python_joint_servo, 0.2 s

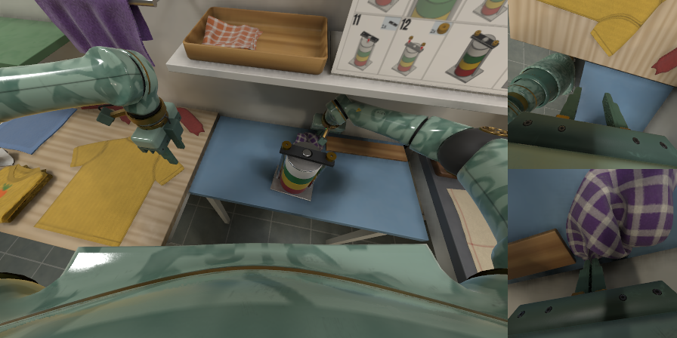R joints 70 37 -87 72 -145 68 -139, 607 -284 33, 37 -9 -93, 23 97 0, 2. L joints 93 52 -91 125 120 -107 8, 386 205 212, 0 0 -100, 99 -16 0, 40. Torso joints 348. Base. Camera 128 0 586, 48 0 -88, -1 -100 0
right.servo_j([1.214, 0.648, -1.521, 1.256, -2.538, 1.184, -2.428])
right.gripper.move(0.002)
left.servo_j([1.616, 0.911, -1.591, 2.183, 2.090, -1.867, 0.135])
left.gripper.move(0.040)
torso.move(0.348)
base.move(0.000, 0.000, 0.000)

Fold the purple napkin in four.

right.servo_j([1.203, 0.717, -1.518, 1.326, -2.542, 1.183, -2.400])
right.gripper.move(0.000)
